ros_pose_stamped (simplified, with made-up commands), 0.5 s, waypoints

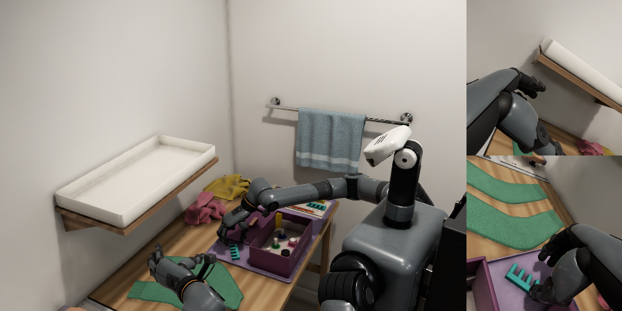R 606 1 67, 2 2 -100, 61 79 3, 41, tips 17 18 124, 26 75 125, 6 76 124, -13 40 67. L 458 359 311, 58 -77 -28, -81 -57 -10, 96, tips 17 13 122, 29 -106 123, 6 -107 125, -18 -107 121. Base. Camera -204 837 974, 62 -65 -43, -74 -67 -4
right_pose: {position: {x: 0.6056, y: 0.0012, z: 0.0674}, orientation: {x: 0.321, y: 0.947, z: 0.011, w: 0.009}}
right_gripper: {position: 0.0405}
right_thumb: {thumb_x: 0.0166, thumb_y: 0.0183, thumb_z: 0.1237}
right_index: {index_x: 0.0261, index_y: 0.0750, index_z: 0.1247}
right_middle: {middle_x: 0.0056, middle_y: 0.0757, middle_z: 0.1244}
right_ring: {ring_x: -0.0131, ring_y: 0.0403, ring_z: 0.0669}
left_pose: {position: {x: 0.4576, y: 0.3589, z: 0.3110}, orientation: {x: 0.698, y: -0.394, z: 0.548, w: 0.241}}
left_gripper: {position: 0.0960}
left_thumb: {thumb_x: 0.0168, thumb_y: 0.0126, thumb_z: 0.1220}
left_index: {index_x: 0.0291, index_y: -0.1060, index_z: 0.1235}
left_middle: {middle_x: 0.0056, middle_y: -0.1069, middle_z: 0.1246}
left_ring: {ring_x: -0.0180, ring_y: -0.1070, ring_z: 0.1210}
base: {forward: 0.0000, left: 0.0000, turn_left: 0.000}

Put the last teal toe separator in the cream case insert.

right_pose: {position: {x: 0.6063, y: -0.0002, z: 0.0238}, orientation: {x: 0.341, y: 0.940, z: -0.001, w: -0.001}}
right_gripper: {position: 0.0409}
right_thumb: {thumb_x: 0.0167, thumb_y: 0.0182, thumb_z: 0.1237}
right_index: {index_x: 0.0258, index_y: 0.0755, index_z: 0.1247}
right_middle: {middle_x: 0.0056, middle_y: 0.0758, middle_z: 0.1243}
right_ring: {ring_x: -0.0132, ring_y: 0.0399, ring_z: 0.0668}
left_pose: {position: {x: 0.4573, y: 0.3586, z: 0.3113}, orientation: {x: 0.698, y: -0.394, z: 0.548, w: 0.241}}
base: {forward: 0.0002, left: 0.0000, turn_left: 0.000}
